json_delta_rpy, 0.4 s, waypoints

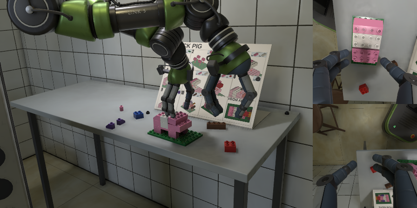R 397 -406 911, 0 1 -100, -49 87 0, 33, tips 0 -26 146, 12 24 147, -12 24 147. L 416 -149 837, -5 8 -100, 93 36 -2, 65, tips 0 41 145, 12 -40 147, -12 -40 147. Base. Camera -20 -894 1138, 41 86 -31, 89 -45 -6

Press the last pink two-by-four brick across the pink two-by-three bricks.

{"right": {"position": {"x": 0.5, "y": -0.3, "z": -0.3}, "rotation": {"roll": -0.1, "pitch": 0.0, "yaw": 0.0}, "thumb": {"thumb_x": 0.0, "thumb_y": 0.0, "thumb_z": -0.1}, "index": {"index_x": 0.0, "index_y": 0.1, "index_z": -0.1}, "middle": {"middle_x": 0.0, "middle_y": 0.2, "middle_z": -0.3}}, "left": {"position": {"x": 0.0, "y": -0.2, "z": 2.4}, "rotation": {"roll": 0.0, "pitch": 0.1, "yaw": 0.0}, "grip": 0.52, "thumb": {"thumb_x": 0.0, "thumb_y": 1.0, "thumb_z": 1.0}, "index": {"index_x": 0.0, "index_y": -0.4, "index_z": 0.0}, "middle": {"middle_x": 0.0, "middle_y": -0.4, "middle_z": 0.0}}}
